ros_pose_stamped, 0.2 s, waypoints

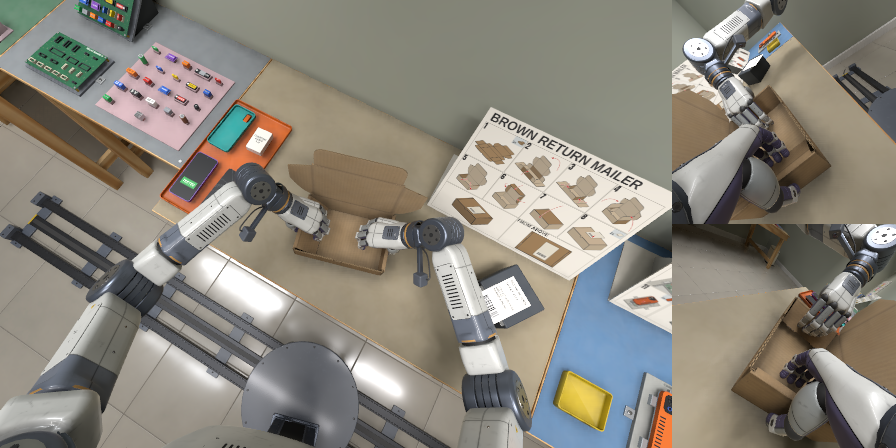R 526 -112 817, 1 2 -100, 2 100 2, 52, tips 15 13 124, 21 81 125, 4 80 125, -12 81 121, -27 83 109. L 517 76 846, 1 0 -100, 8 100 0, 40, tips 15 -20 125, 21 -75 125, 4 -75 126, -13 -74 122, -27 -77 109. Base. Camera 303 -37 1645, 30 5 -95, 24 -97 2
right_pose: {position: {x: 0.5264, y: -0.1117, z: 0.8166}, orientation: {x: 0.008, y: 1.000, z: 0.012, w: 0.004}}
right_gripper: {position: 0.0521}
right_thumb: {thumb_x: 0.0151, thumb_y: 0.0133, thumb_z: 0.1245}
right_index: {index_x: 0.0211, index_y: 0.0808, index_z: 0.1254}
right_middle: {middle_x: 0.0041, middle_y: 0.0800, middle_z: 0.1252}
right_ring: {ring_x: -0.0125, ring_y: 0.0809, ring_z: 0.1212}
right_little: {little_x: -0.0271, little_y: 0.0825, little_z: 0.1094}
left_pose: {position: {x: 0.5171, y: 0.0758, z: 0.8463}, orientation: {x: 0.041, y: 0.999, z: 0.002, w: 0.003}}
left_gripper: {position: 0.0399}
left_thumb: {thumb_x: 0.0154, thumb_y: -0.0199, thumb_z: 0.1245}
left_index: {index_x: 0.0213, index_y: -0.0745, index_z: 0.1252}
left_middle: {middle_x: 0.0041, middle_y: -0.0752, middle_z: 0.1259}
left_ring: {ring_x: -0.0125, ring_y: -0.0743, ring_z: 0.1220}
left_little: {little_x: -0.0274, little_y: -0.0767, little_z: 0.1093}
base: {forward: 0.0000, left: 0.0000, turn_left: 0.000}

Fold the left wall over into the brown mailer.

right_pose: {position: {x: 0.5255, y: -0.1148, z: 0.8073}, orientation: {x: 0.001, y: 1.000, z: -0.001, w: -0.001}}
right_gripper: {position: 0.0383}
right_thumb: {thumb_x: 0.0153, thumb_y: 0.0177, thumb_z: 0.1239}
right_index: {index_x: 0.0217, index_y: 0.0771, index_z: 0.1254}
right_middle: {middle_x: 0.0038, middle_y: 0.0785, middle_z: 0.1261}
right_ring: {ring_x: -0.0124, ring_y: 0.0811, ring_z: 0.1211}
right_little: {little_x: -0.0272, little_y: 0.0827, little_z: 0.1094}
left_pose: {position: {x: 0.5178, y: 0.0764, z: 0.8433}, orientation: {x: 0.040, y: 0.999, z: 0.001, w: 0.001}}
left_gripper: {position: 0.0363}
left_thumb: {thumb_x: 0.0154, thumb_y: -0.0249, thumb_z: 0.1245}
left_index: {index_x: 0.0213, index_y: -0.0755, index_z: 0.1252}
left_middle: {middle_x: 0.0042, middle_y: -0.0737, middle_z: 0.1252}
left_ring: {ring_x: -0.0125, ring_y: -0.0683, ring_z: 0.1220}
left_little: {little_x: -0.0274, little_y: -0.0727, little_z: 0.1093}
base: {forward: 0.0000, left: 0.0000, turn_left: 0.001}
